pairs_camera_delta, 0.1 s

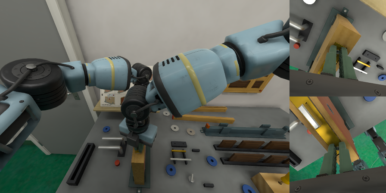R -22 188 383, -1 83 56, 92 24 -33, 7. L -14 71 554, 1 82 57, 97 -13 18, 8. Base. Head 2 35. Camera 1430, 0 -82 -57

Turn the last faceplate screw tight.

R: position x=+2 y=+3 z=+2 rotation rx=-0.5 ry=+18.8 rz=+12.4 grip=-7 | L: position x=-2 y=+4 z=+1 rotation rx=+0.0 ry=+25.1 rz=+17.3 grip=-8 | base forward=+0 left=+0 turn_left=+0.0 | head pan=+0.0 tilt=-0.1
